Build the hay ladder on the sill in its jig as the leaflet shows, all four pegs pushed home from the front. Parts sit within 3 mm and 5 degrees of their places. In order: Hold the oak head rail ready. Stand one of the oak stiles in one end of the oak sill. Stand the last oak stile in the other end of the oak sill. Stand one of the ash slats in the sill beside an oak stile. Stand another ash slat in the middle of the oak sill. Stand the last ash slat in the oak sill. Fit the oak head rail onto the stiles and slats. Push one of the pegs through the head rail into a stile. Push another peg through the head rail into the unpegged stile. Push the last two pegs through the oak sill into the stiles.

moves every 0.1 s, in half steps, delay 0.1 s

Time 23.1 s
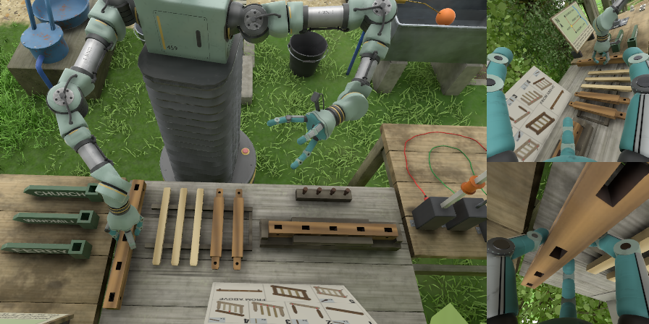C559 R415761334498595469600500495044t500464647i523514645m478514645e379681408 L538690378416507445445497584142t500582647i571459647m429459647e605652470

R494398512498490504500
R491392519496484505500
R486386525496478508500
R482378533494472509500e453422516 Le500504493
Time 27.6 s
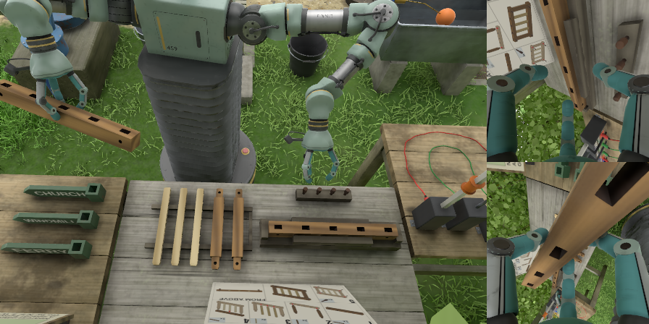C559 R391670389511587452535542584044t500464647i523514645m478514645e329636458 L564731372508576436480564574063t500543647i533481646m467481646e603655453

L458538517552542466500
L439524514553558475500i505497501m495497501e481636452
L417508500549574482500
L398494484542590487500
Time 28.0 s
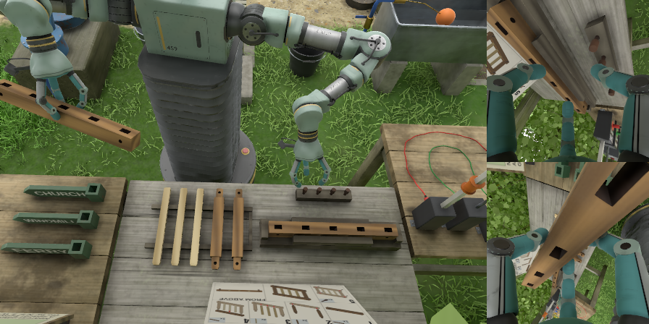C559 R391669389511587451535542584044t500464647i523514645m478514645e329636458 L559738375513588454506545589067t500542647i536479646m464479646e603671448

L384486465531600488500
L376480446521606488500
L371482429510606483500
L369490416502604479500
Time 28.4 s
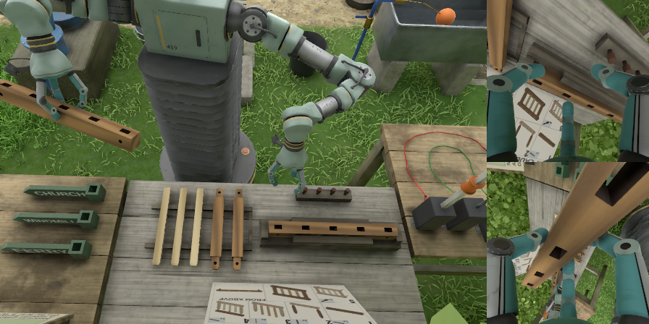C559 R391670389511587452535542584044t500464647i523514645m478514645e329636458 L541737370500595470555525580068t500542647i536479647m463479647e594690434

L371508408495598476500e372578382
L373530404491590474500
L381552408491578474500
L395568415490564475500
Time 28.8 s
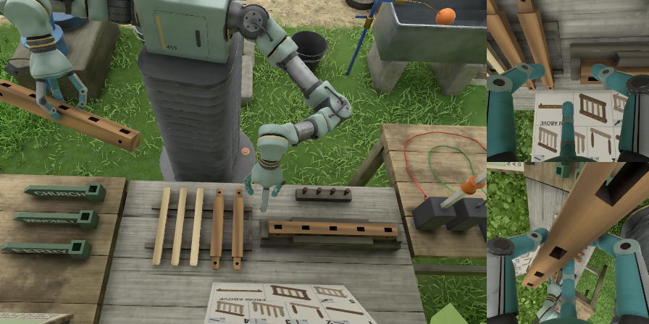C559 R391670389511587452535542584044t500464647i523514645m478514645e329636458 L520738355495596472592515536068t500542647i536479647m463479647e574702415

L417574429489548478500
L441570441490534483500
L463556458491522487500
L481538469494512492500
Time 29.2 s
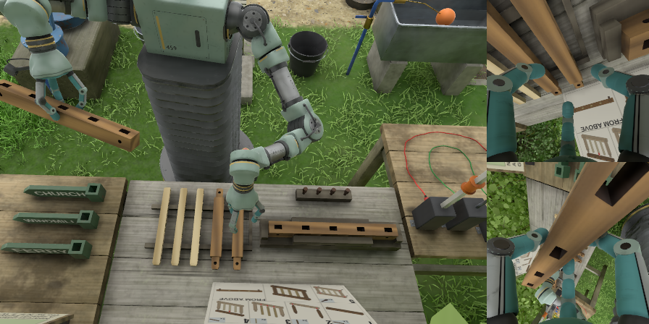C559 R391670389511587452535542584044t500464647i523514645m478514645e329636458 L504749342498595469600504504068t500542647i536479647m463479647e555713407

L492522481495506496500
hold
L500502500497502500500
L501498502
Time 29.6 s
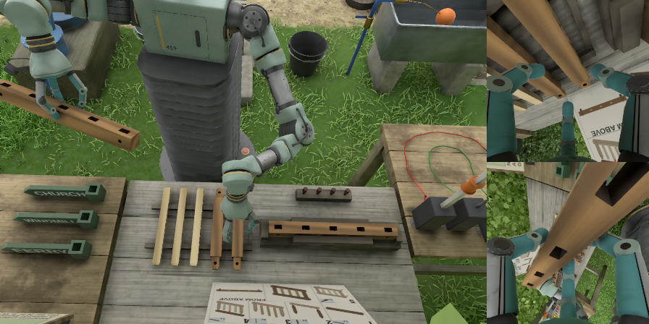C559 R391670389511587451535542584044t500464647i523514645m478514645e329636458 L501754338499594467600500498068t500542647i536479647m463479647e550716406

hold
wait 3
L502496503
L503494505
hold
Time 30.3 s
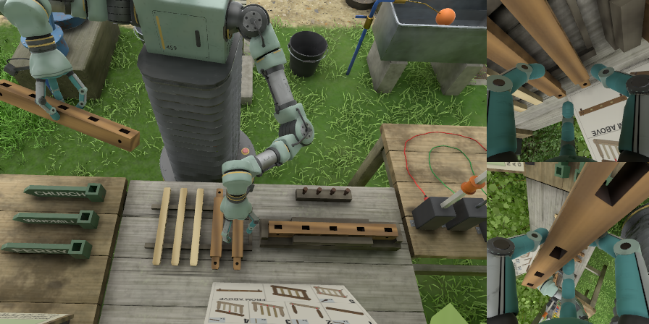C559 R391670389511587452535542584044t500464647i523514645m478514645e329636458 L501754338499594466600500498068t500542647i536479647m463479647e550716406

hold
hold
L500510503
L498524504
L496544505
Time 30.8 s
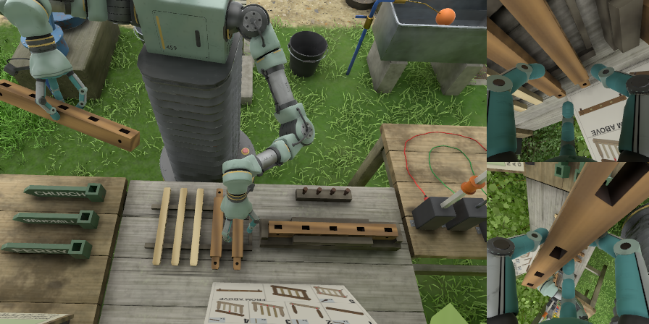C559 R391670389511587452535542584044t500464647i523514645m478514645e329636458 L501754338499594466600500498068t500542647i536479647m463479647e551716406

L495554503
L498558504
L500554503e484528516
L501542502
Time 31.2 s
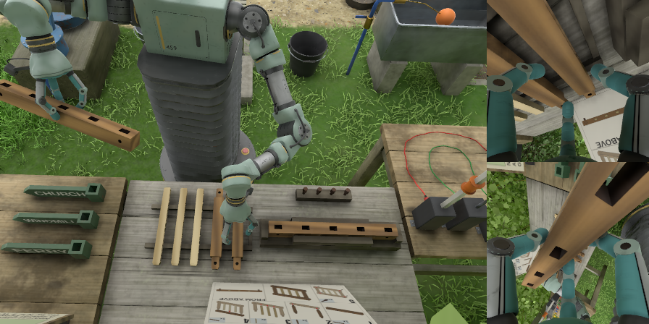C559 R391670389511587452535542584044t500464647i523514645m478514645e329636458 L500763338499594466600500498068t500542647i536479647m463479647e549719408

L500528503t500496500i496502500m504502500
L500514503t500488500i489506500m510506500
Lt500488500m511506500
Lt500488500i489506500m511506500
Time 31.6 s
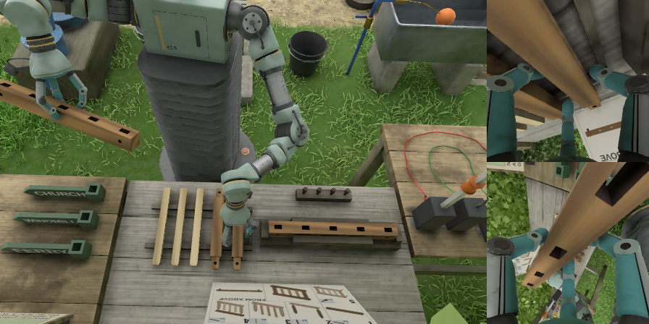C559 R391670389511587452535542584044t500464647i523514645m478514645e329636458 L500769338499594466600500498060t500538647i533481647m467481647e548722410

Lt500500499i499501499m501501499
Lt500497498i497503498m503504498
Lt500493497i493506496m507506496
Lm507506497
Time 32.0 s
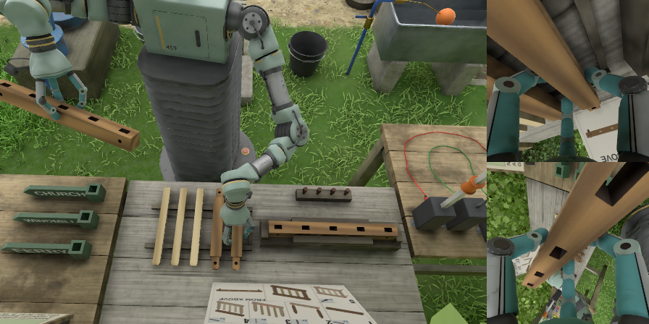C559 R391670389511587452535542584044t500464647i523514645m478514645e329636458 L500769338499594466600500498048t500533646i526484646m473484646e548723411

Lt500490497i493507497m508507497
Li493506497m507506497
Li493506498
Lm505505498
hold
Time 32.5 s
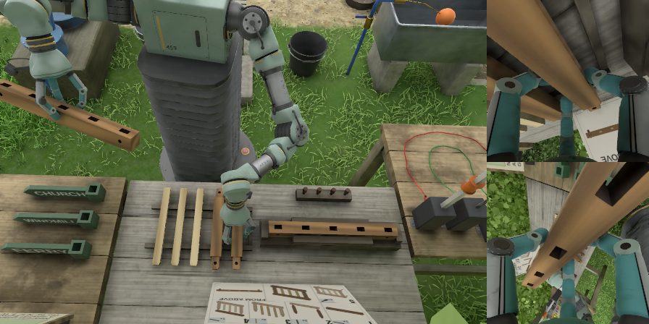C559 R391670389511587452535542584044t500464647i523514645m478514645e329636458 L500769338499594466600500498041t500532646i522485645m478485645e548723411

hold
L501484502
L503472500
L506448501500498503500
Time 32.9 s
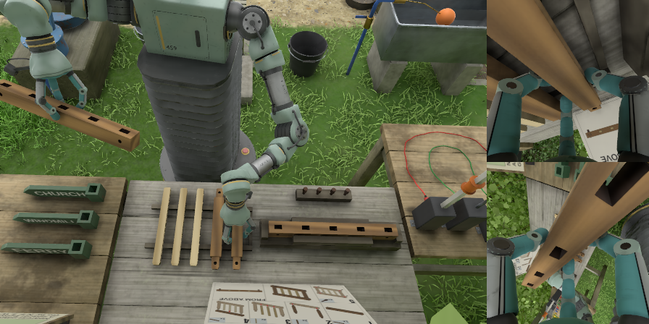C559 R391670389511587452535542584044t500464647i523514645m478514645e329636458 L500769338499594466600500498040t500532646i520485645m479485645e548722411

L511430502500494507500
L531416502501480522500
L554416503502464538500
L578422503502446555500
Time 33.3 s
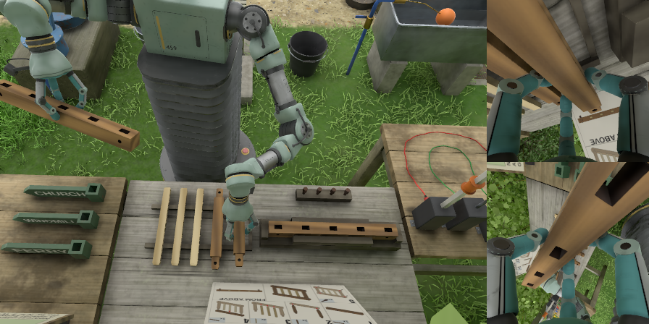C559 R391670389511587452535542584044t500464647i523514645m478514645e329636458 L503758338495594466600506504040t500532646i520485645m479485645e551719409

L592426506502436565500
L603426503501430570500e594486566
L608428504502428572500i497506498m503507498e589488574
L614428505502428572500e582488581
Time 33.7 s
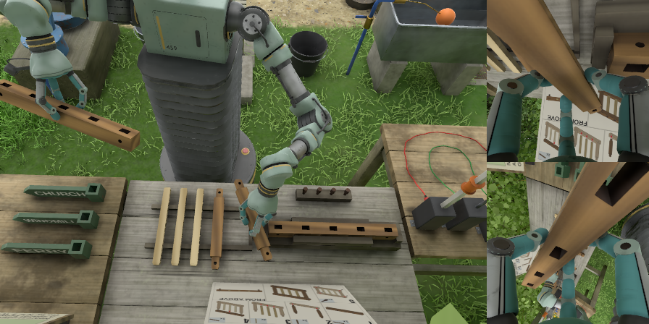C559 R391670389511587452535542584044t500464647i523514645m478514645e329636458 L517746338475589461584540538039t500533646i520485645m479485645e566715417

L621430505502430572500e579484584
L628430505502430572500e571484587
L634432505501428573500e561488586
L639432506501428573500e550492585
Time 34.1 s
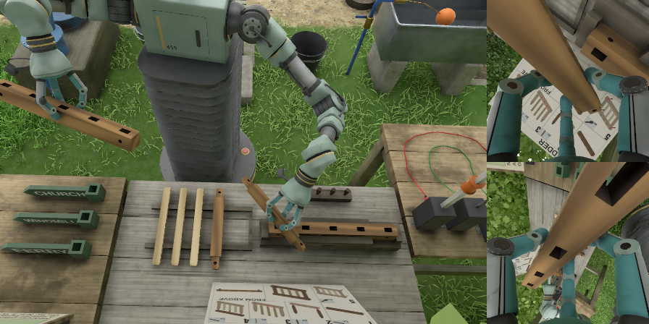C559 R391670389511587452535542584044t500464647i523514645m478514645e329636458 L537735338458575449539566564039t500533646i520486645m479485644e580712431

L642432507501428573500e538498578
L647438506502428572500e527504569
L648446505502428572500
L651456506501430570500
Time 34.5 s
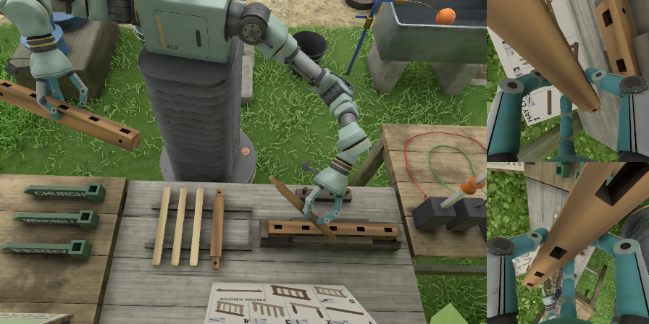C559 R391670389511587452535542584044t500464647i523514645m478514645e329636458 L560724338455557431482569570039t500533646i520486645m479485644e588711445

L654466506501430570500
L657478506501430570500
L659486507501430570500m502508498e494518519
L659494507502430572500e493514510
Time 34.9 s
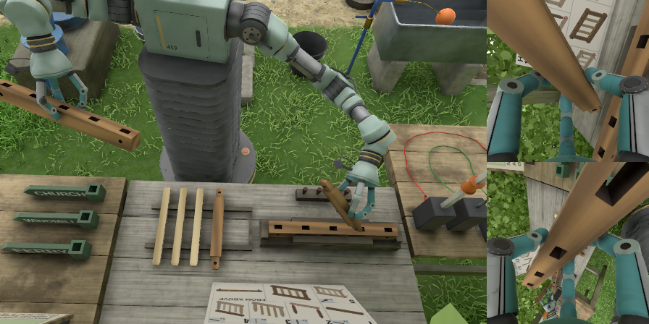C559 R391669389511587452535542584044t500464647i523514645m478514645e329636458 L590719338468540414426546549039t500533646i520486645m479485644e589714454

L658498505503430569500e496506501
L648502505504436564500
L633506504502444555500
L606514504501460539500i497505498m505504498
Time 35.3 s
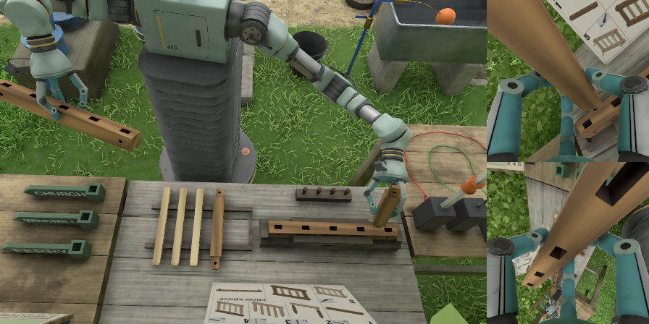C559 R391669389511587452535542584044t500464647i523514645m478514645e329636458 L613719338485534407403516521039t500533646i519486645m479486644e589715454

L580520502500472524500
L553520502499484513500
L533514501500492507500
L517506503m503506498
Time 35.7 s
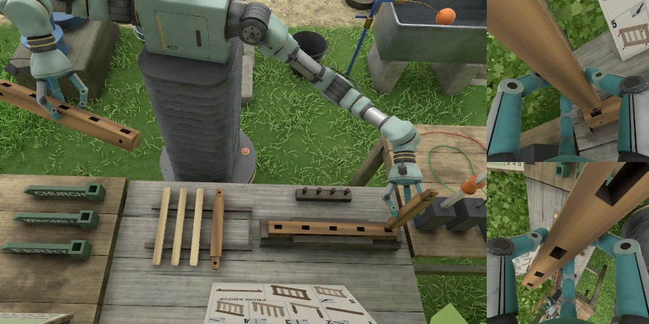C559 R391669389511587452535542584044t500464647i523514645m478514645e329636458 L627723338495533406400501505039t500533646i519485644m480485644e589713451

hold
hold
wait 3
L497494502
L495494503m504505498
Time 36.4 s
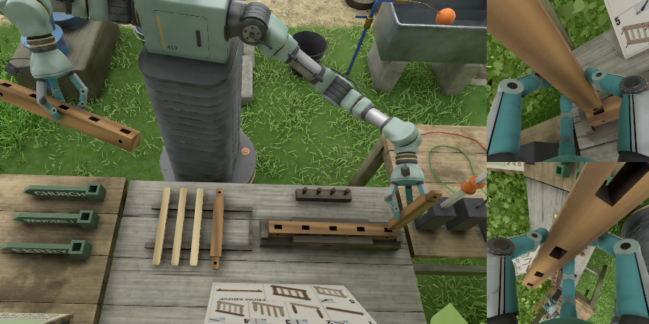C559 R391669389511587452535542584044t500464647i523514645m478514645e329636458 L628724338495533406400500505039t500533646i519485644m480485644e589713450

hold
hold
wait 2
L498500504
L498504504497500500500
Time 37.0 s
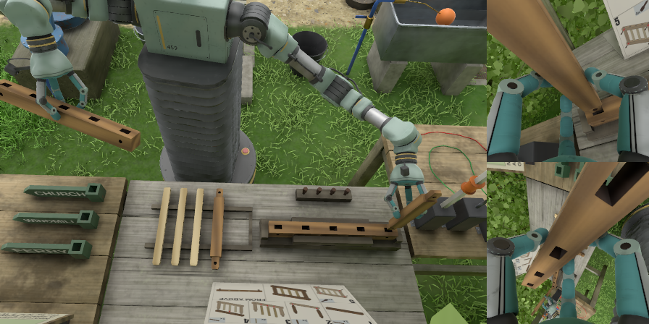C559 R391669389511587452535542584044t500464647i523514645m478514645e329636458 L628724338495533406400500505038t500533646i519485644m480485644e589713450

L499508506
L499510506
L499510506497500500500
L498512504
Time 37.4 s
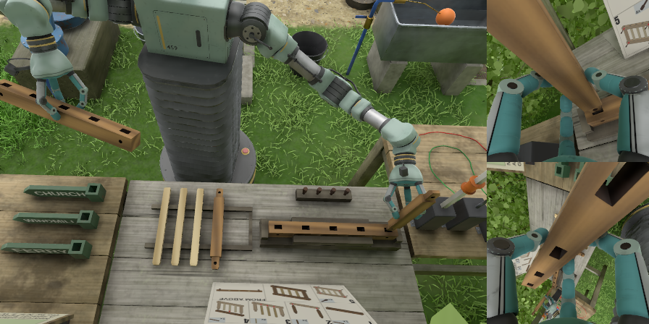C559 R391669389511587452535542584044t500464647i523514645m478514645e329636458 L628725338495532405400500505038t500533646i519485644m480485644e588715450

L500510503
L500510503
L500510503
L497510502
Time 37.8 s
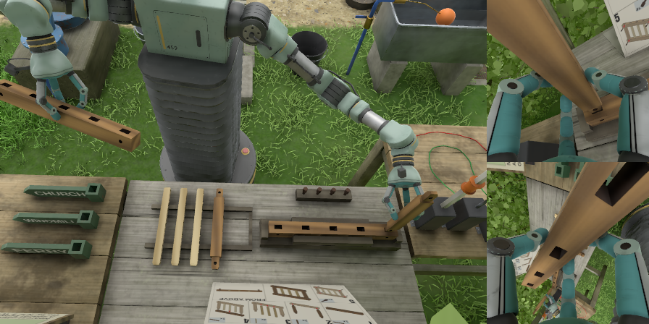C559 R391669389511587452535542584044t500464647i523514645m478514645e329636458 L628728338496531405400500505038t500533646i519485644m480485644e587716449

L497510502
L497510502
L498510504
L500510503
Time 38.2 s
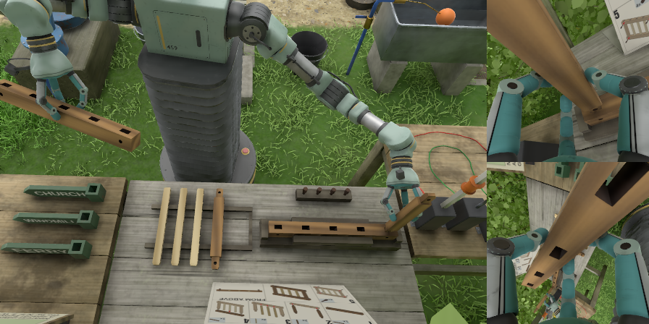C559 R391669389511587452535542584044t500464647i523514645m478514645e329636458 L628730338496531405400500505038t500533646i519485644m480485644e586717449

L500510503
L500510503
L498510504
L498510504
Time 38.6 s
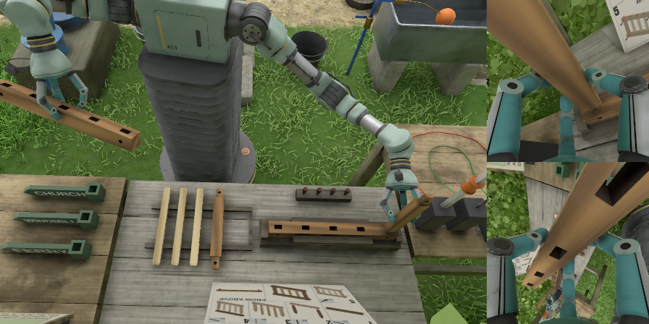C559 R391669389511587452535542584044t500464647i523514645m478514645e329636458 L628733338496531405400500505038t500533646i519485644m480485644e585718448

L498510504
L498510504
L497510502
hold
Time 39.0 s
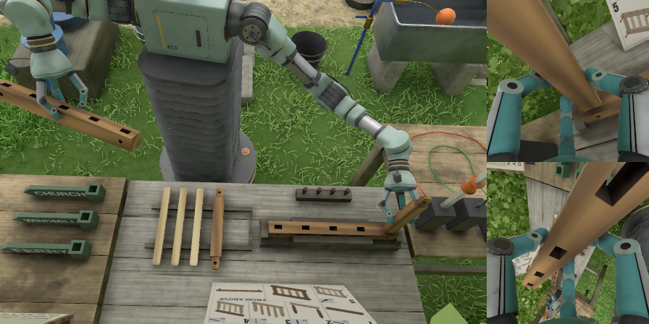C559 R391669389511587452535542584044t500464647i523514645m478514645e329636458 L628735339496531405400500505038t500533646i519485644m480485644e585718448

hold
L500496503
hold
hold
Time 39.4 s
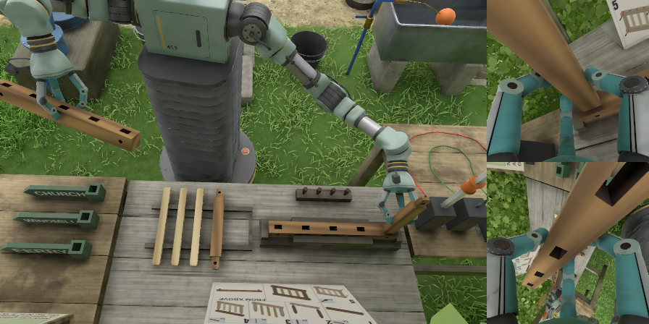C559 R391669389511587452535542584044t500464647i523514645m478514645e329636458 L628736338496531405400500505038t500533646i519485644m480485644e584719448

hold
Lt500495499i499503499m502503499
Lt500500501i499500500m500500501
Lt500502500i501499500m499499500
Lt500502499i503499500m497499500
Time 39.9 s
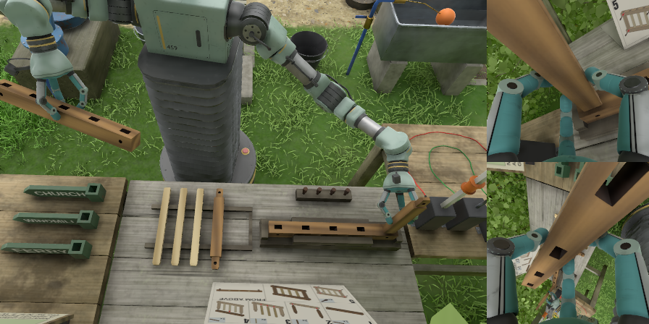C559 R391669389511587452535542584044t500464647i523514645m478514645e329636458 L628736338496531405400500505040t500534647i519485644m480485645e584719448

Lt500503499i504499500m496498500
Lt500507500i512495501m490496501
Lt500507500i513495501m488495501
Lt500504500i512496501m489496501
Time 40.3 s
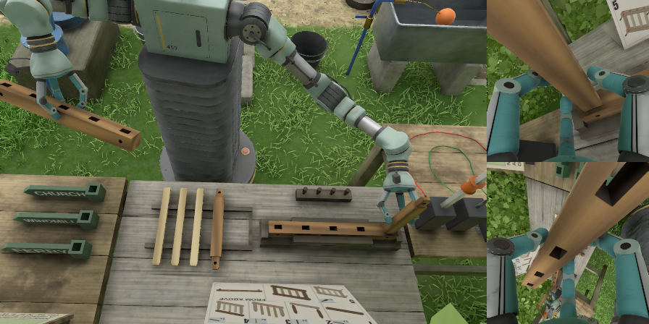C559 R391669389511587452535542584044t500464647i523514645m478514645e329636458 L628736339496531405400500505049t500538646i523483645m475483645e584719448

Li507498501m493498501
Li504499501m496499501
L497496507
L499494516
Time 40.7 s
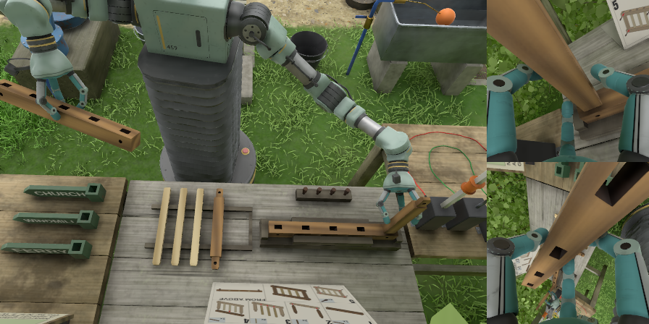C559 R391670389511587452535542584044t500464647i523514645m478514645e329636458 L628736338496531405400500505067t500542646i535479646m465479646e584719448

L499492533i501500500
L501490553
L495486570500504497500
L483484576500508493500
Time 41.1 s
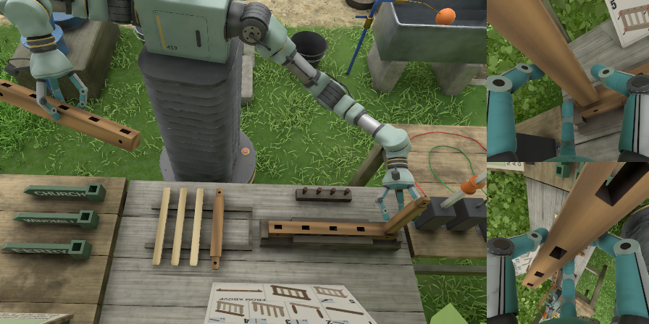C559 R391670389511587452535542584044t500464647i523514645m478514645e329636458 L628736342496531405400500505068t500542646i536479646m464479647e585720452

L459482566500518483500
L429482548498530470500
L395480525499544454500
L367480503497558441500
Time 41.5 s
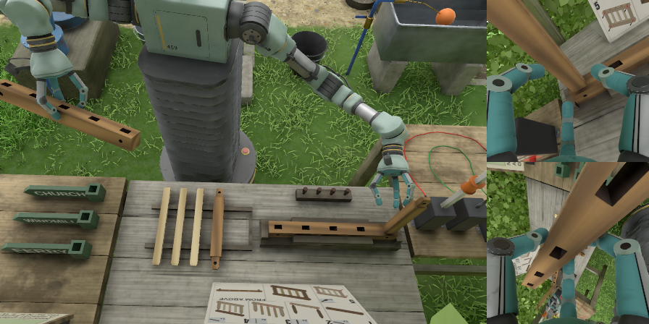C559 R391669390511587451535542584044t500464647i523514645m478514645e329636458 L623734353491532406401508513068t500542646i536479646m464479647e585722464

L348480490499566432500e496504498
L339482484498570428500
L335484482498570428500
L336488479496570429500
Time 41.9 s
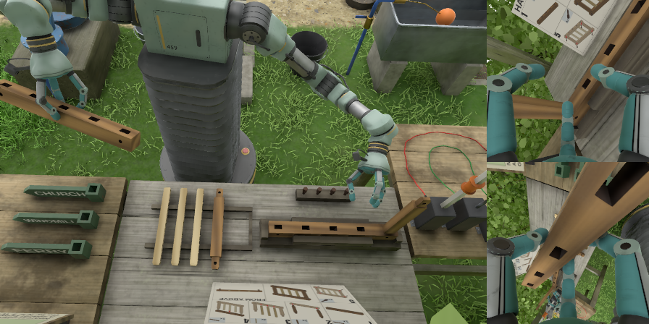C559 R391670389511587452535542584044t500464647i523514645m478514645e329636457 L596731352469539413425545547068t500542646i536479646m464479647e585723465

L335492478497568431500
L335496475499568432500e510472439
L335500472499566432500e508468421
L334504471499566432500e499468405
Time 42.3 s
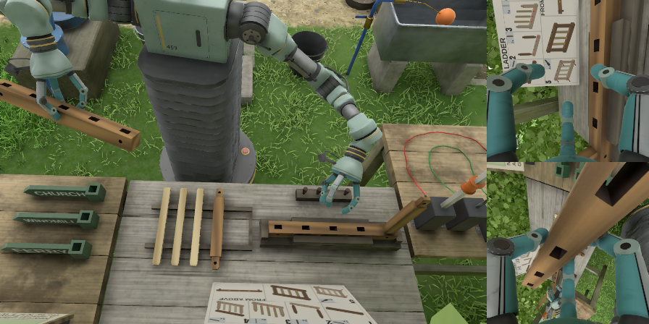C559 R391669389511587452535542584044t500464647i523514645m478514645e329636458 L572731349458552425464566566068t500542646i536479646m464479647e587720460

L336506469497566431500e491466391
L335508472499568432500e474472376
L338512473499568432500e452480367
L338520475499568432500e428492365
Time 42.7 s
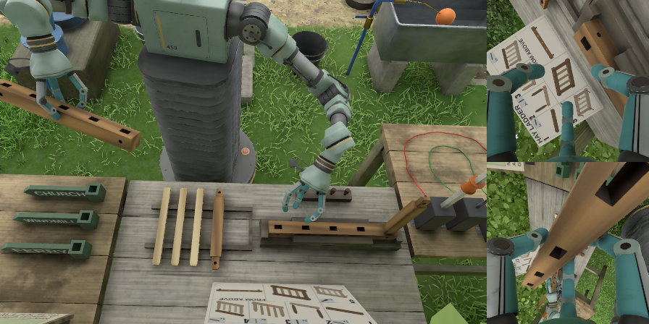C559 R391670389511587452535542584044t500464647i523514645m478514645e329636458 L541733344457570444525569567068t500542646i536479646m464479647e584714438

L340528479497568431500e407500365
L341538483497568431500e389508371
L346548487499568430500e375510380
L348558490498570428500e362512392
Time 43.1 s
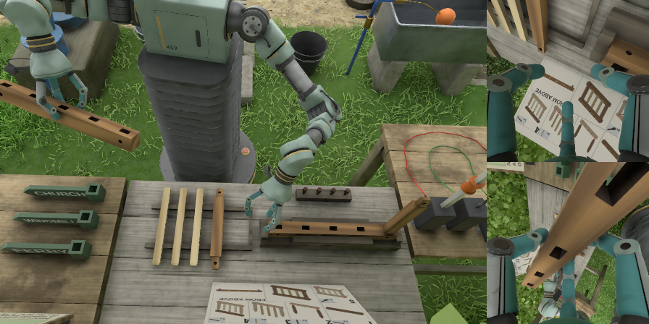C559 R391670389511587452535542584044t500464647i523514645m478514645e329636458 L518738341467583456567554551068t500542646i536479646m464479647e573714422

L355562493499570430500e355512407
L363562497499568432500
L386554498498556442500
L414540500499542457500
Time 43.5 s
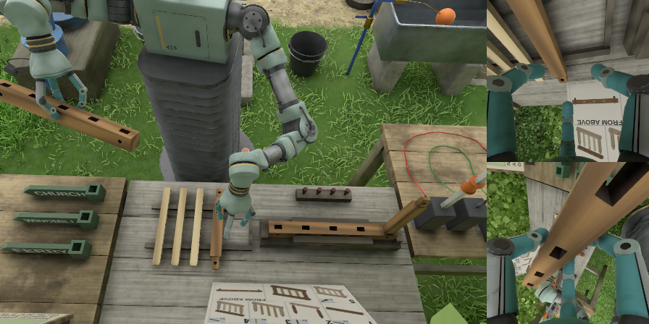C559 R391670389511587452535542584044t500464647i523514645m478514645e329636458 L494749339487593465596520517068t500542646i536479646m464479647e550716406

L448524500499526474500
hold
L492502503499504496500
hold
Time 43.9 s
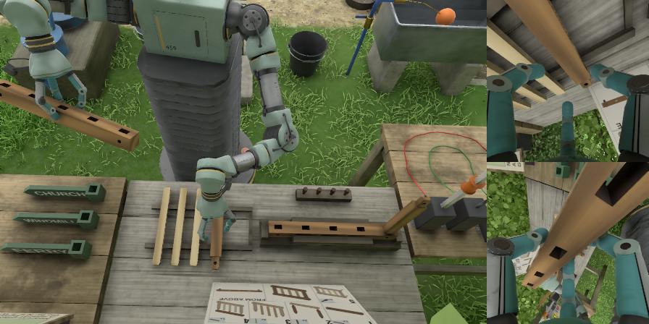C559 R390670389511587452535542584044t500464647i523514645m478514645e329636458 L483754339499594466600500497068t500542646i536479646m464479647e537717401

L502498503
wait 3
L504498502
L506498501
hold
